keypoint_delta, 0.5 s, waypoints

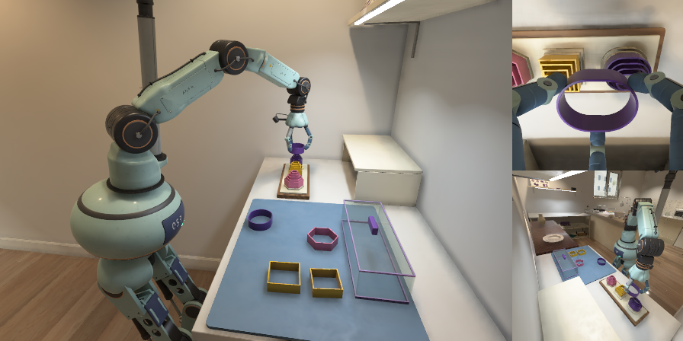R 164 383 1196, -1 100 -1, 66 1 75, 69, tips 0 -43 146, 37 21 146, -37 21 146. Base. Camera 525, -1 38 92, 100 2 0

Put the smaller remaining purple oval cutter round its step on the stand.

R507548543512501511492499493t500504499i494497499m505497499 B500500500
